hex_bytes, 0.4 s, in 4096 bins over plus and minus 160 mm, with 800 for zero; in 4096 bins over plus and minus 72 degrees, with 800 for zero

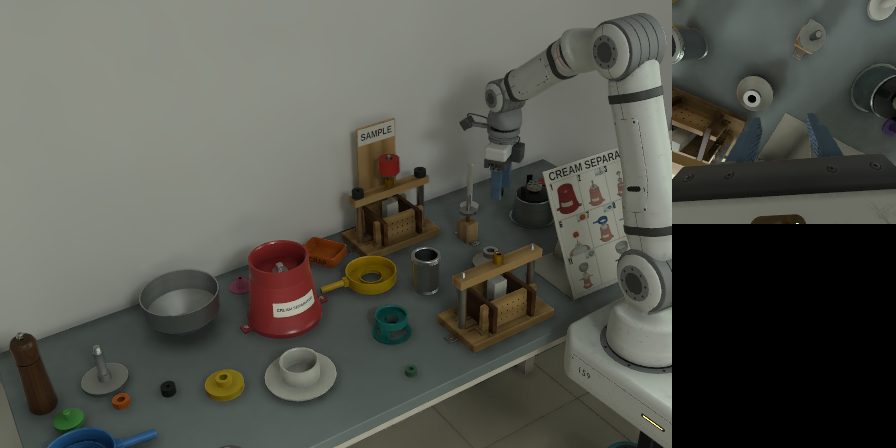R 320 877 1565, 0 100 -1, 47 1 88, 53. Base. Camera 1065, -3 52 85, 100 6 0

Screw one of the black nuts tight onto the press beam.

951C848937F8803696854800800800
